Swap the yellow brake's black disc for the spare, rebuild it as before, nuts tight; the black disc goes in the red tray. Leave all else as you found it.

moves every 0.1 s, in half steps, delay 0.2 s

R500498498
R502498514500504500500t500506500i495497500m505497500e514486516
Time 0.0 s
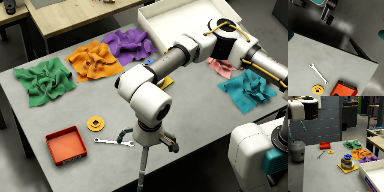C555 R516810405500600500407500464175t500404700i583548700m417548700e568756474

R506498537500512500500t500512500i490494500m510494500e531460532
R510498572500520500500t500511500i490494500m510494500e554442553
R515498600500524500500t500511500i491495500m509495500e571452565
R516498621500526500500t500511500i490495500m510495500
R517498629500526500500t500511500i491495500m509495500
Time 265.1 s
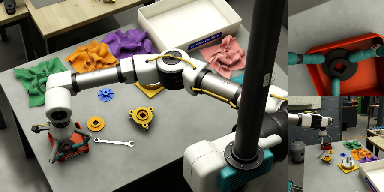C555 R452870442500600500534500594045t500473666i526515667m474515667e537779463

Rt500498501m499501501
Rm500501501
Rt500498501i501500501m500500501
Ri500500501
Rt500497501m501500500
Ri499500500
hold
R500492498t500502499i498499498m502499498
R500480498t500504498i496498497m504497497
R502462500i497498498m503498498
R505450503t500498501i501501501m499501501
R515448514
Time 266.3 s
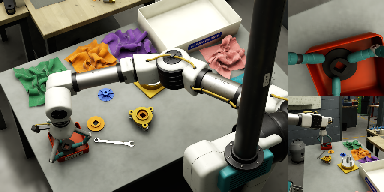C555 R452869442500600500534500594041t500474666i523513666m477513666e537778463

R531456529
R548470551500494500500m499500501
R566484572500486500500
R580492585500478500500
R585496590500474498500
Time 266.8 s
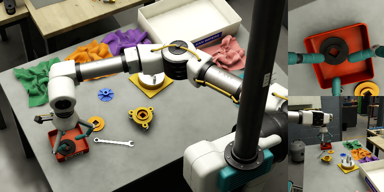C555 R456861447499600500533500594043t500472667i524514667m476514667e541773470

R582500585500472498500
R570508575500472498500
R552518554500472498500
R532532533500472500500
R515532516500476500500
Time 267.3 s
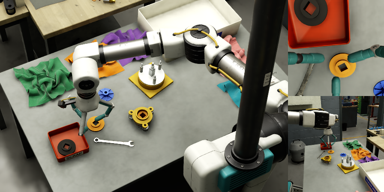C555 R472860464499600500516500599044t500472667i524514667m475514668e558771484

R507522506
hold
R500502498
hold
hold
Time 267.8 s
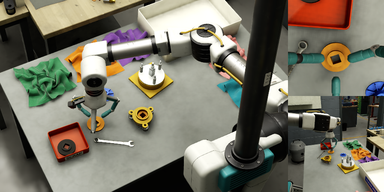C555 R476866469499600500502500600044t500472667i524514667m475514668e562774486

hold
hold
R498498498
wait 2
R498504498500512500500
R498508498500524500500
R498512498500532500500
R498512498500534500500
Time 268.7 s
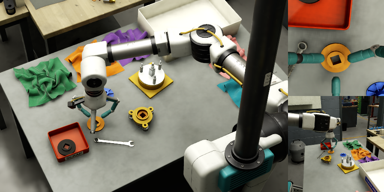C555 R476866469499600500505500600044t500472667i524514667m475514668e562774486

R500514498500536500500
R500514498500534500500
R500512498500524500500
R500508498
R500506498
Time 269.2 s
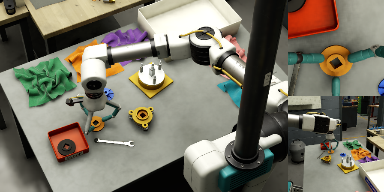C555 R476869469499600500529500596044t500472667i524514667m475514668e562776485

R500506498500502498500
R498506498
R498504498
R498504498
R500504498
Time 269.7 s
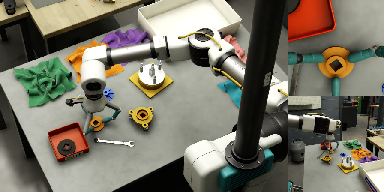C555 R476871469500600500533500594044t500472667i524514667m475514668e561777485

hold
hold
Rt500504501i496498501m505498500
hold
Rt500505500i496498500m504497500
Rt500505500i496497500m504497500
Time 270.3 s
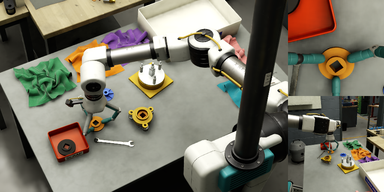C555 R476872469500600500533500594038t500475667i522513668m478513668e561778484

Rt500505500i496497500m500499500
Rt500500501i499500500m501500500
Rt500501499i497498498m504498498
Rt500504497i494496496m508496496
Rm507496497
R498502498i494497497
Rm505496498
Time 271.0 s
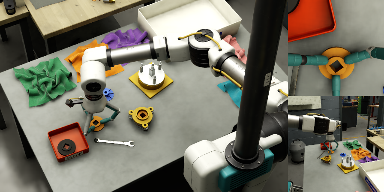C555 R476872469500600500533500594030t500479667i519511667m481511667e561778484

R500504498t500503499
R500504498
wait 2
R500496498
R500490498
R500484498
R498478498
